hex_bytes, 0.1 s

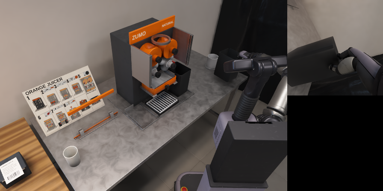R 678 825 1274, 6 84 53, -54 -42 73, 0, tips 12 32 104, 18 42 105, 4 45 104, -10 48 102. Base. Camera 1775, 0 68 74, 100 0 0

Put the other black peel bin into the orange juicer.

7F87FF80C800800800FF080A7F37FD8008008008008008007FA7EE7F17D8821803
